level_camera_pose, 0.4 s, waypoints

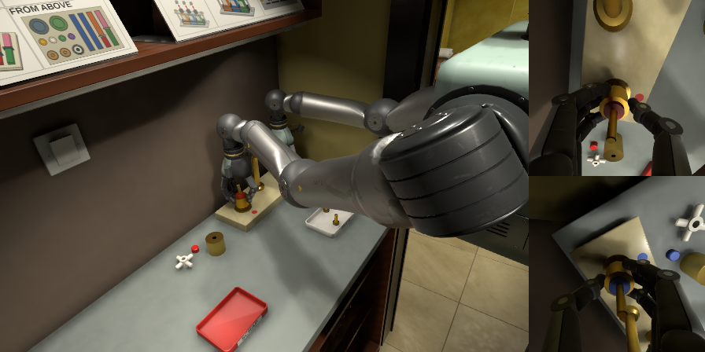R 9 589 1054, 1 100 0, 51 0 -86, 34, tips 0 -23 144, 23 16 145, 0 28 148, -23 17 145. L -125 589 867, 2 100 0, 89 -2 -46, 35, tips 0 24 145, 23 -17 144, 0 -29 147, -23 -19 145. Base. Camera 664, -5 51 86, 100 9 0
R502647513501600500551500414034t500500500i500500500m500500500r500500500 L469647467502600500589498454035t500500500i500500500m500500500r500500500 B500500500

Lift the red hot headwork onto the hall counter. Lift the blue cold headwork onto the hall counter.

R502645513501600501547500412019t500512495i500496499m500485496r500498499 L469642466501600499589499454021t500487495i500499500m500516496r500504499
